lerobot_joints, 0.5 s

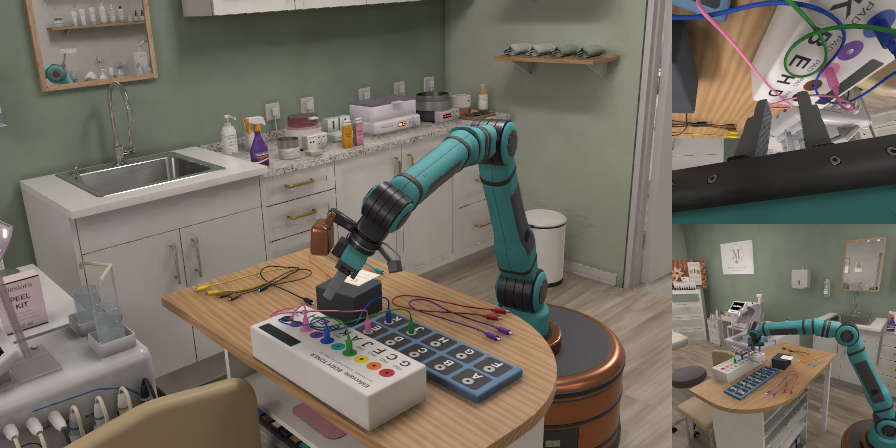R joints -11 23 74 -33 71 75, 942 59 139, 32 -46 -83, 83 56 2, 29. Base. Camera 1858 1048 740, -65 -69 -32, -71 70 -6
{"j1.pos": -11.2, "j2.pos": 22.6, "j3.pos": 74.3, "j4.pos": -32.8, "j5.pos": 70.6, "j6.pos": 75.2, "grip.pos": 26, "forward.pos": 0.0, "left.pos": 0.0, "turn_left.pos": 0.0}

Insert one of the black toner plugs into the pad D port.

{"j1.pos": 0.7, "j2.pos": 24.2, "j3.pos": 70.8, "j4.pos": -15.7, "j5.pos": 86.1, "j6.pos": 96.9, "grip.pos": 26, "forward.pos": -0.1, "left.pos": 0.1, "turn_left.pos": 0.0}
